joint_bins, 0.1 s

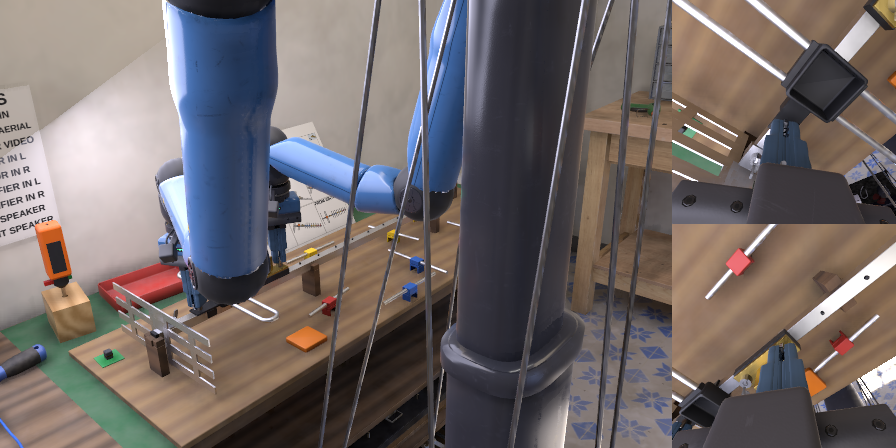R joints -11 7 96 0 -104 42, 471 -143 132, 0 0 -100, -52 -85 0, 4. L joints -23 11 89 0 -100 -42, 471 52 118, 0 0 -100, -90 -43 0, 3. Torso joints 829. Base. Camera -420 582 666, 65 -65 -38, -72 -69 -4

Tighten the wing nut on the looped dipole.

128 128 127 128 128 170 18 128 128 128 127 128 86 18 128 128 128 128
